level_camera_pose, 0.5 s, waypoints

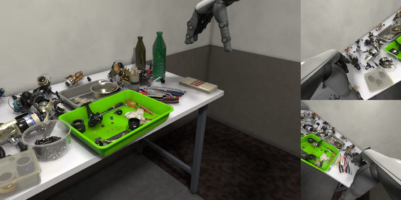R 203 185 836, 0 100 0, -68 0 73, 136, tips 21 -15 175, 30 148 177, 6 149 178, -18 150 173, -40 147 146. L -427 181 414, 0 100 0, 68 0 -73, 116, tips 21 16 175, 25 -148 177, 6 -97 164, -17 -103 168, -38 -123 154. Camera 492, 0 44 90, 100 0 0
R551546459500600500432500573136t500500500i500500500m500500500r500500500l500500500 L393545353500600500568500427116t500500500i500500500m500500500r500500500l500500500

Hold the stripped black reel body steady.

L393545354500600500568500426097i497500499m503535442r503547426l508568432
